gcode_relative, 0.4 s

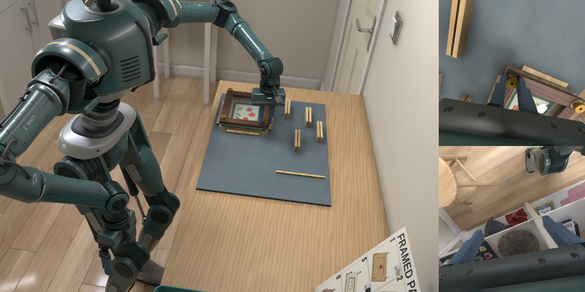R 222 -352 16, 0 -1 -100, 1 100 -1, 110. L 428 330 67, 0 0 -100, -93 -37 0, 21. Base. Camera 702 -1020 1003, -25 75 -61, 94 34 4

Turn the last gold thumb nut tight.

T2 G91 G1 X0.1 Y0.2 Z-0.3 A0.0 B0.0 C-47.5 S11.0
